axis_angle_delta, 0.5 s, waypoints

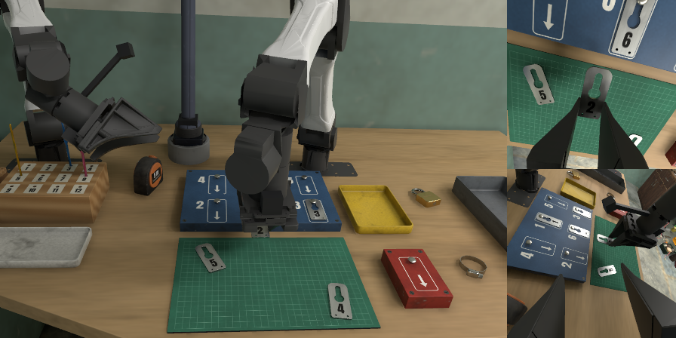R 252 -42 175, 19 83 -53, 81 18 56, 75. L 364 140 60, 0 1 -100, -4 100 1, 29. Camera 929 66 478, -87 9 -48, 7 100 5

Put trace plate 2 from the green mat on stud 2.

right position: 0.0 0.0 0.0
left position: -8.1 -5.6 0.2; rotation: 0.11 0.00 0.99 0.6; gripper: 2.4
